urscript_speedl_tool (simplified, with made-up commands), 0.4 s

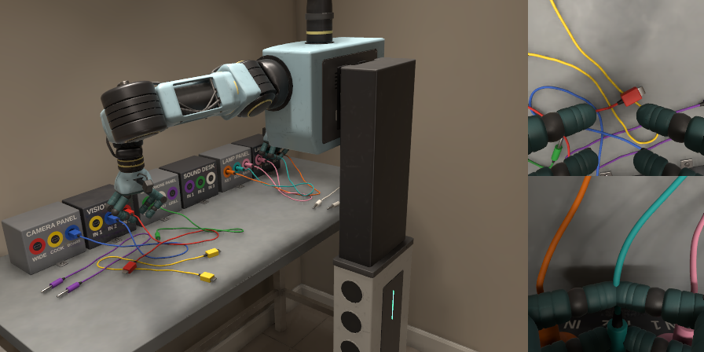R 18 586 1827, -2 100 1, -62 0 -78, 0, tips 19 -4 106, 19 5 106, -19 12 108, -19 -10 107. L -322 500 1128, 0 100 0, -79 0 -62, 25, tips 19 21 109, 19 -20 109, -19 -20 109, -19 20 109. Base. Camera 641, -1 33 94, 100 4 0

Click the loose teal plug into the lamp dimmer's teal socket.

right: speedl(in_tool([-0.002, 0.001, 0.001, 0.00, 0.00, 0.00]), a=5)
right: rq_move(202)
right: set_thumb([0.000, -0.074, 0.037])
right: set_index([0.000, 0.087, 0.057])
right: set_middle([0.000, 0.078, 0.060])
right: set_ring([0.000, -0.079, 0.058])
left: speedl(in_tool([-0.099, -0.090, 0.032, 0.00, 0.01, -1.57]), a=5)
left: rq_move(199)
left: set_thumb([0.000, 0.000, 0.000])
left: set_index([0.000, 0.000, 0.000])
left: set_middle([0.000, 0.000, 0.000])
left: set_ring([0.000, 0.000, 0.000])
set_base([0.001, 0.000, 0.002])
